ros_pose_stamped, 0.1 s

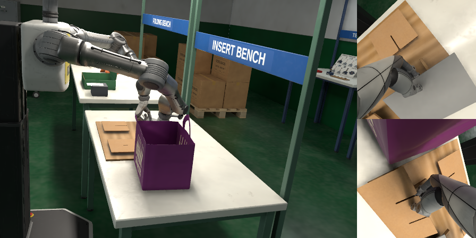R 622 -10 54, 50 47 -73, -74 -21 -64, 1, tips 17 41 134, 25 58 135, 6 58 135, -11 44 65. L 581 304 51, 65 6 -76, 75 6 65, 1, tips 17 -41 134, 26 -59 135, 7 -58 135, -11 -43 67. Base. Camera 212 -1639 689, 26 92 -29, 97 -24 10
right_pose: {position: {x: 0.6216, y: -0.0101, z: 0.0535}, orientation: {x: -0.774, y: 0.516, z: -0.084, w: 0.357}}
right_gripper: {position: 0.0007}
right_thumb: {thumb_x: 0.0170, thumb_y: 0.0409, thumb_z: 0.1340}
right_index: {index_x: 0.0249, index_y: 0.0575, index_z: 0.1349}
right_middle: {middle_x: 0.0062, middle_y: 0.0581, middle_z: 0.1351}
right_ring: {ring_x: -0.0107, ring_y: 0.0436, ring_z: 0.0647}
left_pose: {position: {x: 0.5813, y: 0.3036, z: 0.0513}, orientation: {x: 0.635, y: 0.689, z: 0.257, w: 0.235}}
left_gripper: {position: 0.0014}
left_thumb: {thumb_x: 0.0169, thumb_y: -0.0408, thumb_z: 0.1340}
left_index: {index_x: 0.0260, index_y: -0.0587, index_z: 0.1348}
left_middle: {middle_x: 0.0075, middle_y: -0.0582, middle_z: 0.1350}
left_ring: {ring_x: -0.0107, ring_y: -0.0435, ring_z: 0.0669}
base: {forward: 0.0000, left: 0.0000, turn_left: 0.000}

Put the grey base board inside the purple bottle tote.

right_pose: {position: {x: 0.6183, y: -0.0104, z: 0.0876}, orientation: {x: -0.773, y: 0.522, z: -0.075, w: 0.352}}
right_gripper: {position: 0.0000}
right_thumb: {thumb_x: 0.0191, thumb_y: 0.0608, thumb_z: 0.1260}
right_index: {index_x: 0.0233, index_y: 0.0500, index_z: 0.1321}
right_middle: {middle_x: 0.0057, middle_y: 0.0490, middle_z: 0.1305}
right_ring: {ring_x: -0.0107, ring_y: 0.0446, ring_z: 0.0617}
left_pose: {position: {x: 0.5775, y: 0.3019, z: 0.0839}, orientation: {x: 0.641, y: 0.689, z: 0.250, w: 0.229}}
left_gripper: {position: 0.0000}
left_thumb: {thumb_x: 0.0190, thumb_y: -0.0606, thumb_z: 0.1265}
left_index: {index_x: 0.0240, index_y: -0.0504, index_z: 0.1317}
left_middle: {middle_x: 0.0065, middle_y: -0.0501, middle_z: 0.1309}
left_ring: {ring_x: -0.0107, ring_y: -0.0440, ring_z: 0.0639}
